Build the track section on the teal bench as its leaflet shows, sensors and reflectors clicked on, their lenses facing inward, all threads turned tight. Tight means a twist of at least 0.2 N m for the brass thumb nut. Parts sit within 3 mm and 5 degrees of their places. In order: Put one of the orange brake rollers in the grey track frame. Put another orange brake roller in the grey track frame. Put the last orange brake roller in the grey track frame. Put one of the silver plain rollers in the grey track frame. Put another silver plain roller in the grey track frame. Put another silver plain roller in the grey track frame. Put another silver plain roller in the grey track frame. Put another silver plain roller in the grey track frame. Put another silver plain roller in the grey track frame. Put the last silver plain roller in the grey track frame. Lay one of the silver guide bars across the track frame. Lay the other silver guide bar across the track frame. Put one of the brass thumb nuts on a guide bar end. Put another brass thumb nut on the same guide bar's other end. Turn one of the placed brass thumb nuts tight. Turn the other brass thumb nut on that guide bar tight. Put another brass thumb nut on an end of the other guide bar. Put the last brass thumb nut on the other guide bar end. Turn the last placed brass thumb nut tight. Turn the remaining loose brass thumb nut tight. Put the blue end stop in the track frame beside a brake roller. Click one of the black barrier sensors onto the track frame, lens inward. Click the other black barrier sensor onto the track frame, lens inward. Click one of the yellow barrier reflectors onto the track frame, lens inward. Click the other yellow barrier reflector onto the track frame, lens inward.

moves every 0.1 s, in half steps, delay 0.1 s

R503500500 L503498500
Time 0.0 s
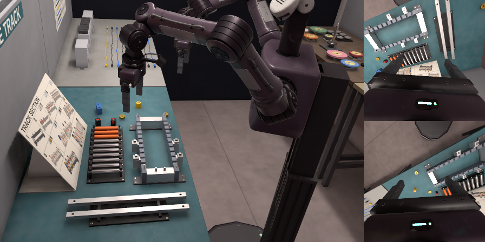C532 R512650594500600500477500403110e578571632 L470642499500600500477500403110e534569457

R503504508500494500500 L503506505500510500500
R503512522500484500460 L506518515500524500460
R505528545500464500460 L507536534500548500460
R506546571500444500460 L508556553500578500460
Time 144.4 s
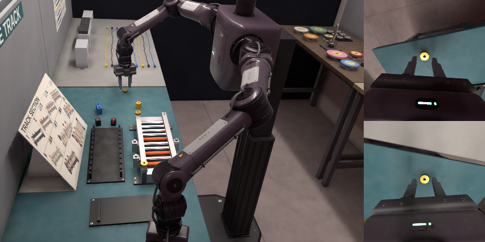C532 R439719671500600500591500542041e500609689 L504718406500600500400500509040e553611450

hold
L502498503498500501500
hold
hold
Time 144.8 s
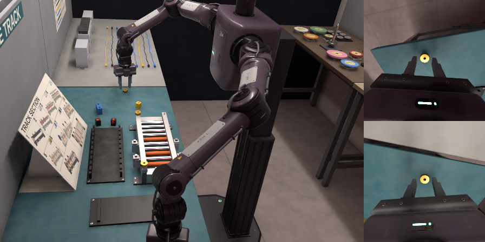C532 R439719671500600500591500542041e500609689 L504719406500600500400500509040e553612450

hold
R504518502 L501516504
R504534502499500498478 L499534506500502500478
R503530500 L501530504
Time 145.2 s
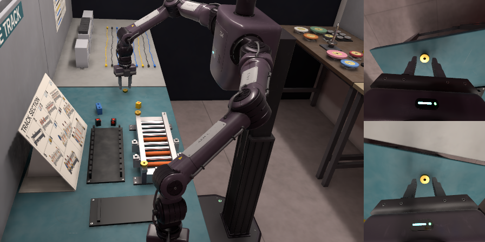C532 R440722671500600500591500542041e499611688 L504721406500600500400500509040e552613451

R500516500 L501516502
R503506500 L503506500
hold
L502498503
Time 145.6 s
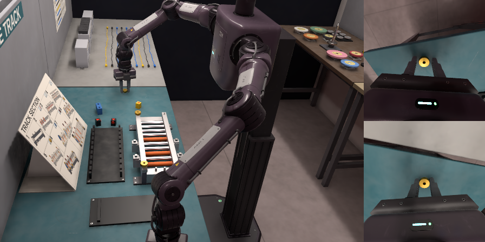C532 R440725671500600500591500542026e498612688 L504725406500600500400500510040e551615451

hold
R502500503500500500490
hold
hold
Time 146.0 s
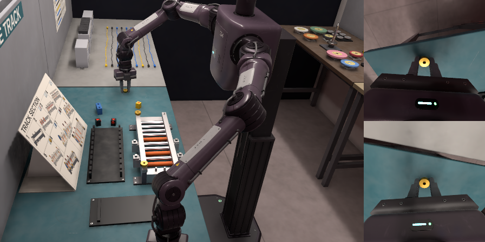C532 R440725671500600499591500542026e498612688 L504725406500600500400500510026e551615451

R505486497500494500500 L502484506500498500500
R510470490500480500500 L503470518500492500500
R524466468500448500500 L506464547500474500500
R542470446500418500500 L509464579500454500500
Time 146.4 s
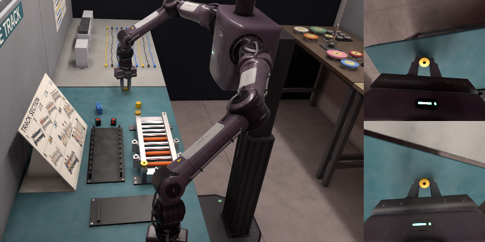C532 R441721669500600500585500552026e499610689 L504722409500600500400500504026e553613450

R550472433498400501500 L510464601500444500500
R551472430498392501500 L510464611501440502500
R551474430500390500500e502500503 L509464614503438500500
R550474428500390500500 L507466615502436499500
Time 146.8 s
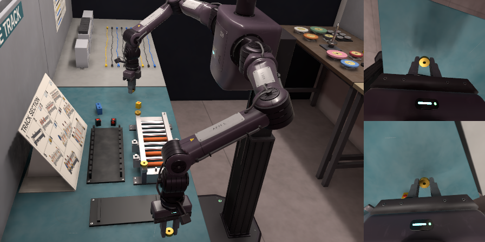C532 R453714652500600500513500599026e502606692 L506713434500600500410499457026e571609448

R551474430500390500500 L507466615502436499500
R550472428500390500500 L507466615502436499500
R553474429499390498500 L509466614502436499500
R554474428499390498500e473482472 L510466615500436500500
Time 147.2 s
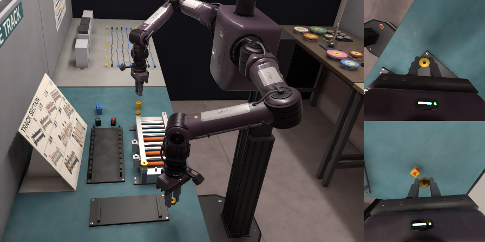C532 R464709636500600500434500575026e500603690 L507705459500600500441500419026e575608448

R553474429500390500500e470476467 L512466614500436500500e482496498
R551472430500390500500e467478464 L511466612502436499500e463494497
R553472429499390498500e466478458 L509466614502436499500e453492499
R553474429499390498500e464478452 L508468609502438499500
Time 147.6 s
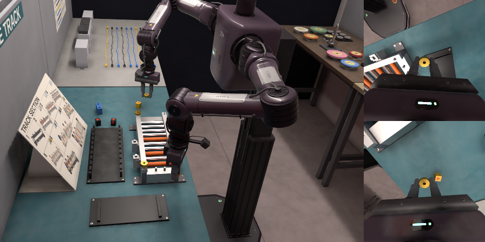C532 R474704622500600500401500511026e495600685 L509699481500600499480499402026e572608448

R551474427500390500500e461476444 L508472595502446499500
R553474429500390500500e461474434 L507480576500456500500
R551472427499390498500e464472432 L506496550501472502500
R553472429499392498500e469474429 L504508527503486500500
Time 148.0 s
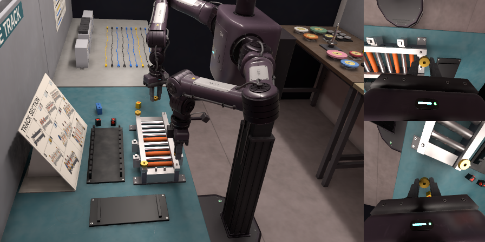C532 R486697604500600500434500425026e485593668 L510694501500600499518499402026e558607449

R548474437498404501500e476476431 L502510510502494499500
R540480445498418501500e481480438
R526496464500442500500e485490452 L501500502
R516508481500468500500 L502500503
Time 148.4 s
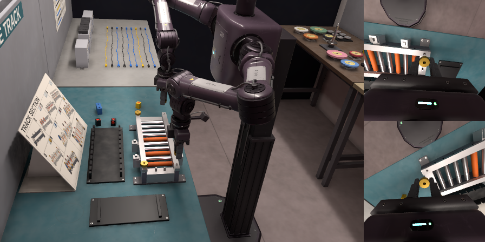C532 R495694591500600500490500400026e481588654 L511696501500600500521500402026e557607449

R508510494499488498500
R503506500
R502502503500500500500
R502500503
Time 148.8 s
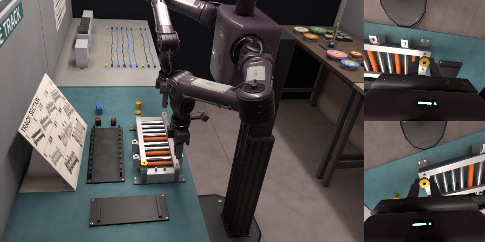C532 R495695591500600500496500400026e480589653 L510696502501600500521500402026e557607449

hold
hold
hold
hold
R501518502 L501516502498498501500
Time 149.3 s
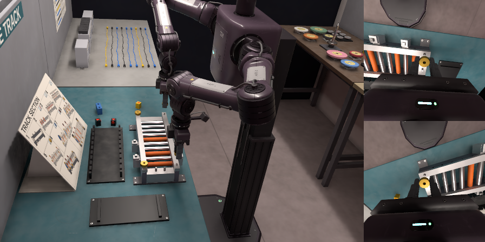C532 R495696590500600500496500400026e480589653 L511696502501600500521500402026e557607449

R501536502498500501500 L500534500
R501538502 L500536500
R501530502 L500530503501500502500
R502524503 L501522502
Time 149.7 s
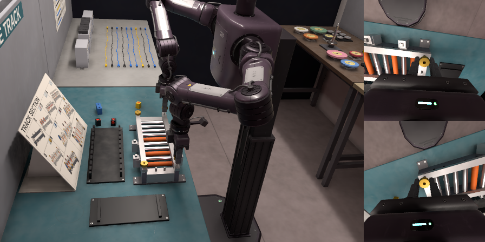C532 R495702590500600500496500400026e479593651 L510702501500600499521499402026e555609449

R504518502 L504516502
R504508502 L504508502
hold
hold
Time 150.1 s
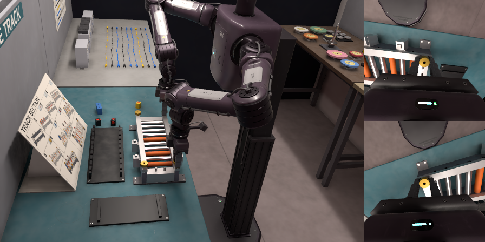C532 R495706590500600500496500400026e478596650 L510706502499600500521500402026e555610450

R501502502500550500500 L501500502500550500500
R501502502500600500500 L501500502500600500500e493492500
R501502502500616500500 L501500502500616500500
R501502502499616498500 L501500502497616500500
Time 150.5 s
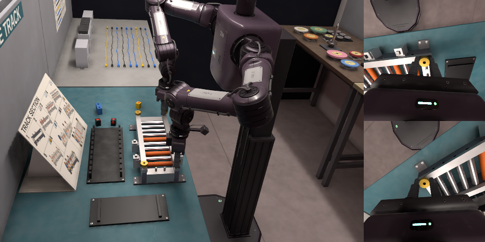C532 R495706590500600500450500413026e478600652 L510706502499600500474500404026e555609450

R501502502499618498500e502522513 L503500500498616501500
R501502502500620500500 L503500500500618500500
R500502500500620500500 L503500500497618500500
R500502500500618500500 L503500500498618501500
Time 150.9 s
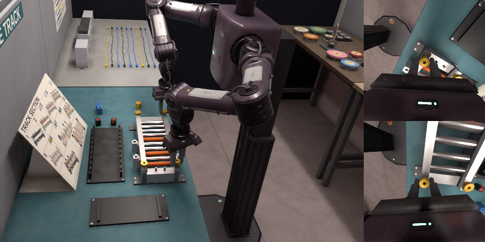C532 R495706590500600500401500485026e479605655 L510706502500600500408500460026e554609450

R500502500500618500500 L503500500500616500500e494492502
R501502502500620500500 L503500500500616500500
R500502503498618501500e503512508 L501500502498618501500
R500502503500618500500e498494501 L500500500498618501500
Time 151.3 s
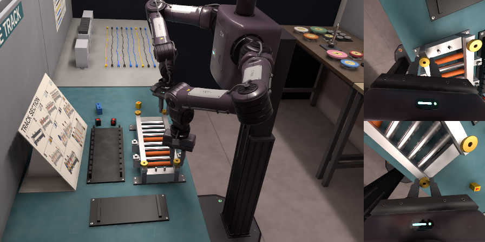C532 R495706590500600500419500559026e479609656 L510706502500600500407500536026e554608450

R500502503500620500500 L500500500500616500500
R500502503500620500500e501508504 L500500500500616500500
R500502503500618500500e498492497 L500500500498618501500
R500502503500618500500 L500500500498618501500
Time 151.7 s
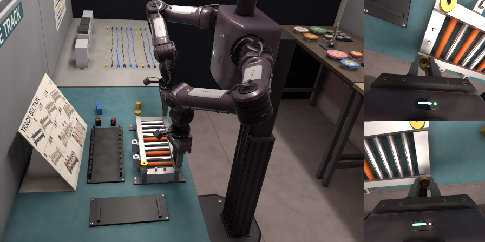C532 R495706590500600500496500600026e479609657 L511706502500600500470500595026e554608450

R500502503500618500500e501508504 L500500500498618501500e493492500
R500500503500618500500e499494496 L500500500498618501500
R501502502500620500500e497496500 L501500502498616501500
R501502502500620500500 L501500502498616501500
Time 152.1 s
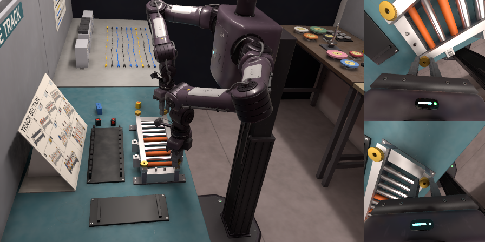C532 R495706590500600500575500566026e479609656 L511706502500600500556500583026e554606450

R501502502497618500500e502500503 L501500502499618498500
R501502502497618500500e501494502 L501500502499618498500
R501502502500618500500 L501500502500616500500
R501502502500610500510e498496497 L501500502500610500510
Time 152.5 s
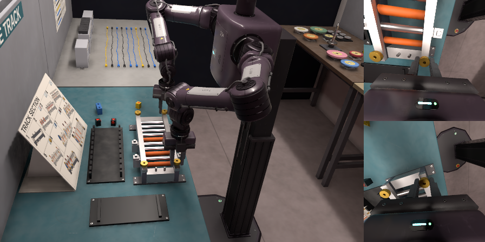C532 R495706590500600499596500471026e479610657 L510706501500600500600500497026e553606450

R501502502499578498507 L501500502500578500507
R501502502500540500500 L501500502500540500500
R501502502500516500500 L501500502500516500500
hold
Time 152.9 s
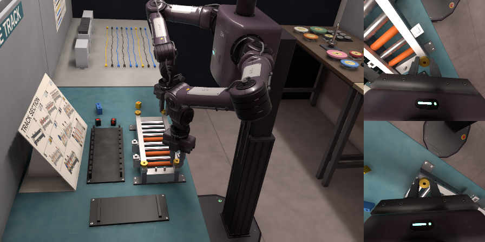C532 R495706590500600500570500429036e479609656 L510706501500600500586500450033e553605450

hold
hold
hold
R502498503
